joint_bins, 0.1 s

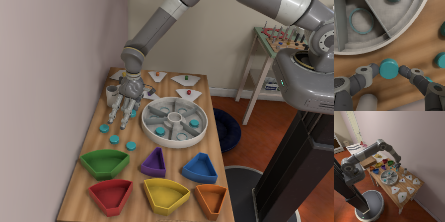R joints 8 67 8 79 -19 39 -78, 692 -15 65, 2 4 -100, 33 94 5, 37, tips 0 -32 176, 30 118 163, 0 28 178, -30 118 163. Torso joints 917. Camera 493 829 812, 4 -76 -65, -99 -13 9

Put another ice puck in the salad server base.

130 121 126 139 132 123 135 36 128 128 128 128 128 128 128 128 128 128 128 128 128
